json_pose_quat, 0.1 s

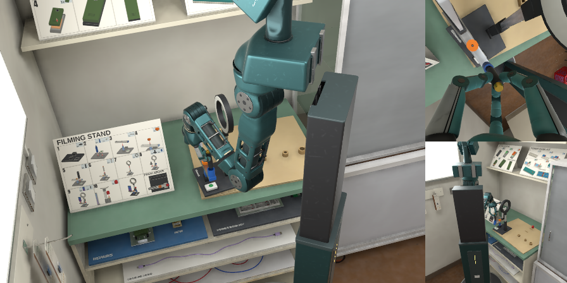R 341 -194 219, -29 -17 -94, -91 35 21, 15, tips 0 -16 152, 13 8 151, -14 8 152. Base. Camera -242 1002 1375, 33 -70 -64, -93 -37 -7
{"arm": {"position": [0.341, -0.194, 0.219], "rotation": [0.169, 0.571, -0.803, -0.013], "gripper": 0.015, "thumb": [0.000, -0.016, 0.152], "index": [0.013, 0.008, 0.151], "middle": [-0.014, 0.008, 0.152]}, "base": [0.000, 0.000, 0.000]}

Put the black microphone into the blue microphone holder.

{"arm": {"position": [0.341, -0.194, 0.217], "rotation": [0.170, 0.572, -0.803, -0.015], "gripper": 0.000, "thumb": [0.000, -0.004, 0.146], "index": [-0.001, 0.001, 0.143], "middle": [0.001, 0.000, 0.143]}}
